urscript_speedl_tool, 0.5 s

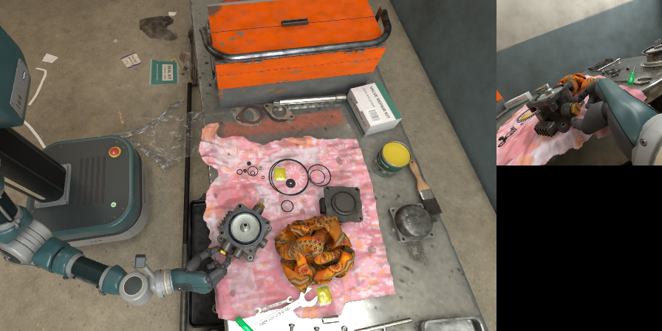R -58 831 117, 64 33 69, 77 -34 -55, 19, tips 11 23 124, 19 70 126, 7 45 76, -10 41 67, -21 40 61. Camera 862, 1 91 41, 100 -2 0

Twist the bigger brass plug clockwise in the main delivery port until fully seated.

speedl(in_tool([0.000, 0.000, 0.000, 0.00, 0.00, 0.00]), a=5)
rq_move(255)
set_thumb([-0.007, 0.025, 0.000])
set_index([0.012, -0.026, -0.002])
set_middle([0.000, 0.000, 0.000])
set_ring([0.000, 0.000, 0.000])
set_little([0.000, 0.000, 0.000])
